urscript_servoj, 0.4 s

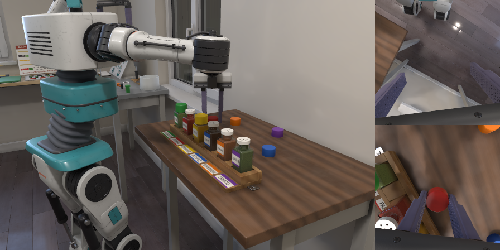R joints 66 82 -69 124 -94 89 6, 350 -362 74, 1 0 -100, 58 -82 0, 42. L joints 130 38 -85 109 -49 106 -84, 315 140 359, 0 0 -100, -30 95 0, 128. Torso joints 390. Base. Camera -468 -1007 412, 69 65 -33, 68 -73 -2
servoj([1.1516, 1.4287, -1.2024, 2.1613, -1.6480, 1.5585, 0.1074]) # right
rq_move(172) # right
servoj([2.2763, 0.6631, -1.4804, 1.9037, -0.8484, 1.8479, -1.4641]) # left
rq_move(0) # left
set_torso([0.390])
set_base([0.000, 0.000, 0.0000])

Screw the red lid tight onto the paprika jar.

servoj([1.2721, 1.4370, -1.0564, 2.2269, -1.4680, 1.7688, -0.6426]) # right
rq_move(183) # right
